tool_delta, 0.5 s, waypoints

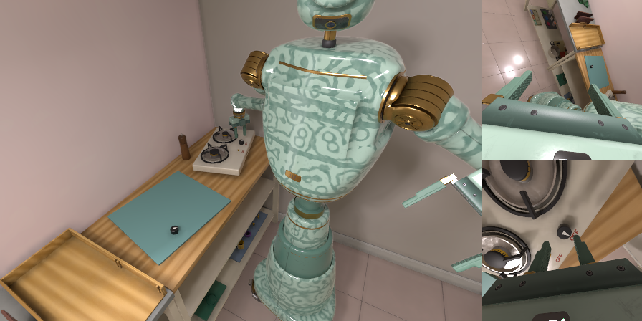R -43 726 1272, -1 100 0, 89 0 46, 45. L 323 378 281, -74 67 -1, -39 -41 82, 110. Base. Camera 842, -3 58 81, 100 6 0

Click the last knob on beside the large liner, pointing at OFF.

R385350484500499496500 L500500500 B500500500
